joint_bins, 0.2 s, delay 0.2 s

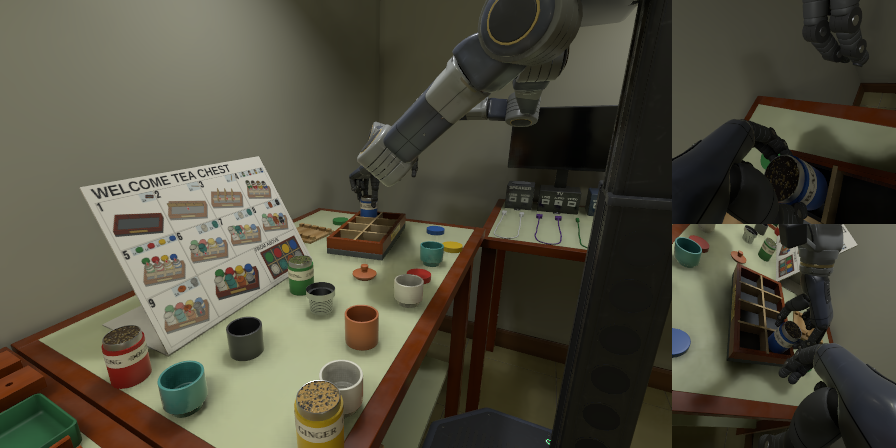R joints 78 68 -86 77 103 -77 -74, 449 -367 153, 0 0 -100, 38 93 0, 67, tips 15 5 125, 23 88 125, 6 88 125, -10 40 66, -21 39 60. L joints -18 52 -57 56 24 -58 30, 513 -201 92, -1 0 -100, -80 60 1, 47, tips 15 -14 124, 24 -76 125, 6 -75 125, -10 -43 56, -22 -42 51. Torso joints 676. Base. Camera 41 809 368, 48 -82 -30, -87 -50 -3

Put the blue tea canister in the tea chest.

128 128 128 128 128 128 128 178 128 128 128 128 128 128 128 128 128 128 128 128 128 128 128 128 127 128 126 127 131 128 85 128 128 128 128 128 128 128 128 128 128 128 128 128 128 128 128 128 128 128
